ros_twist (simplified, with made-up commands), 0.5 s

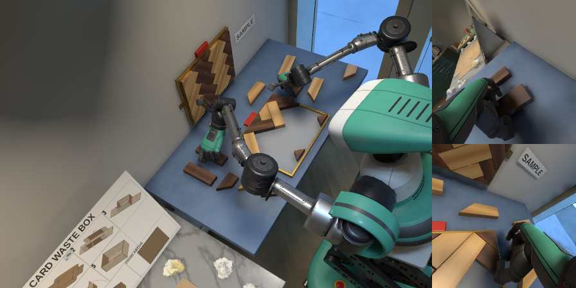R 558 -249 844, -2 -2 -100, 79 -62 0, 29, tips 16 16 107, 16 77 107, 6 43 74, -10 41 66, -22 40 59. L 669 119 811, 0 -1 -100, -2 -100 1, 29, tips 16 -16 107, 16 -77 108, 6 -44 74, -10 -40 66, -21 -39 60. Base. Camera 62 665 1990, 43 -41 -81, -81 -57 -14

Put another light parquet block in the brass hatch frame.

right_twist: {linear: {x: 0.055, y: -0.104, z: -0.004}, angular: {x: 0.01, y: -0.01, z: 0.53}}
right_gripper: {position: 0.030}
right_thumb: {thumb_x: 0.000, thumb_y: 0.000, thumb_z: 0.000}
right_index: {index_x: 0.000, index_y: 0.000, index_z: 0.000}
right_middle: {middle_x: 0.000, middle_y: 0.000, middle_z: 0.000}
right_ring: {ring_x: 0.000, ring_y: 0.000, ring_z: 0.000}
right_little: {little_x: 0.000, little_y: -0.001, little_z: 0.002}
left_twist: {linear: {x: -0.001, y: 0.000, z: -0.003}, angular: {x: 0.00, y: 0.00, z: 0.00}}
left_gripper: {position: 0.021}
left_thumb: {thumb_x: 0.002, thumb_y: -0.009, thumb_z: -0.002}
left_index: {index_x: 0.002, index_y: 0.010, index_z: 0.000}
left_middle: {middle_x: 0.000, middle_y: 0.000, middle_z: 0.000}
left_ring: {ring_x: 0.000, ring_y: 0.000, ring_z: 0.000}
left_little: {little_x: 0.000, little_y: 0.000, little_z: 0.000}
cmd_vel: {linear: {x: 0.000, y: 0.000}, angular: {z: 0.000}}
